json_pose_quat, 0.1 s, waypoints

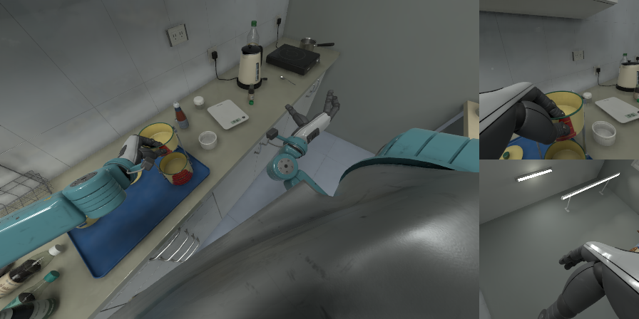R 310 -436 1202, 81 -58 6, -55 -74 39, 96, tips 15 -12 123, 21 106 124, 4 106 125. L 472 -10 1106, 23 -60 -76, -97 -7 -24, 0, tips 16 -42 124, 21 -53 126, 5 -53 125. Base. Head -34 56. Camera 88 -40 1496, 47 -31 -83, -56 -83 0
{"right": {"position": [0.310, -0.436, 1.202], "rotation": [0.355, 0.683, -0.073, 0.634], "gripper": 0.096, "thumb": [0.015, -0.012, 0.123], "index": [0.021, 0.106, 0.124], "middle": [0.004, 0.106, 0.125]}, "left": {"position": [0.472, -0.010, 1.106], "rotation": [0.136, 0.659, -0.669, 0.316], "gripper": 0.000, "thumb": [0.016, -0.042, 0.124], "index": [0.021, -0.053, 0.126], "middle": [0.005, -0.053, 0.125]}, "base": [0.000, 0.000, 0.000], "head": [-0.594, 0.974]}

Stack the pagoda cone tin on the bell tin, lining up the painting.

{"left": {"position": [0.471, -0.010, 1.079], "rotation": [0.136, 0.659, -0.670, 0.314], "thumb": [0.023, -0.088, 0.092], "index": [0.018, -0.017, 0.104], "middle": [0.005, -0.036, 0.115]}, "base": [0.000, 0.000, 0.001]}
